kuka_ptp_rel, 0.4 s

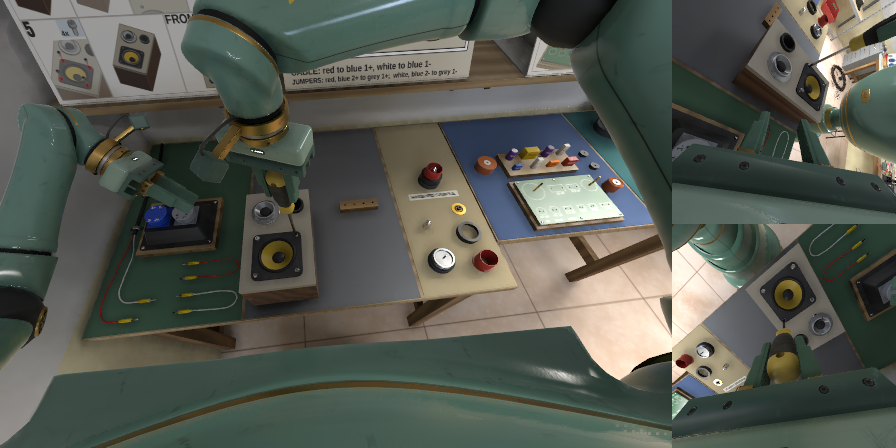R joints 111 2 -101 96 -104 94 -96, 384 61 276, 0 0 -100, 36 93 0, 31. L joints 38 38 -14 83 150 -144 -164, 445 267 186, -25 -70 -67, -83 -20 52, 40. Torso joints 357. Base. Head -5 59. Camera 126 -6 596, 51 -4 -86, -9 -100 0

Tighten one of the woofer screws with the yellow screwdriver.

R: PTP_REL {A1 -3.54, A2 0.09, A3 3.18, A4 -1.13, A5 -5.17, A6 4.77, A7 48.53}
R: GRIP(0.7)
L: PTP_REL {A1 -0.01, A2 -0.06, A3 -0.01, A4 0.01, A5 -0.08, A6 0.01, A7 0.02}
